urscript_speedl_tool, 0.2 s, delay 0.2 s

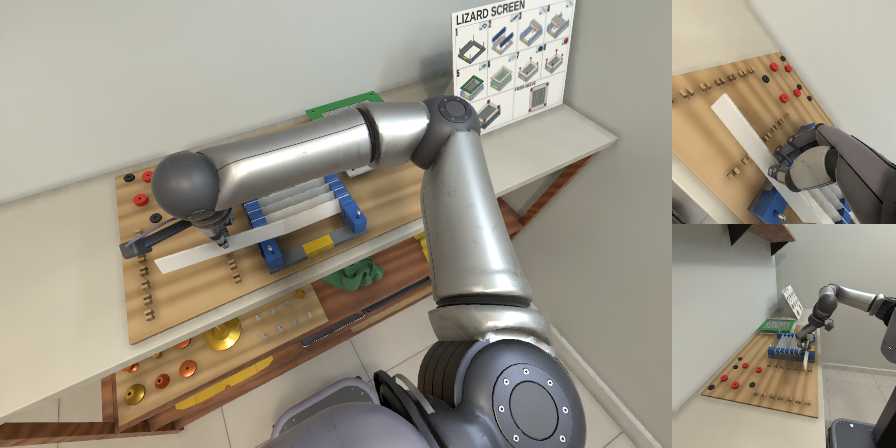R -191 416 252, 8 98 -17, -44 19 88, 0, tips 13 33 104, 20 45 105, 6 45 105, -8 35 48. Base. Head -27 56. Camera 1414, 0 83 56, 100 0 0

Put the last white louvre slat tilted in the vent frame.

speedl(in_tool([-0.186, 0.040, -0.015, 0.35, -0.04, 0.01]), a=5)
rq_move(255)
set_thumb([0.000, 0.000, 0.000])
set_index([0.000, 0.000, 0.000])
set_middle([0.000, 0.000, 0.000])
set_ring([0.000, 0.005, -0.004])
set_base([0.000, 0.000, 0.00])
set_head([0.00, 0.00])
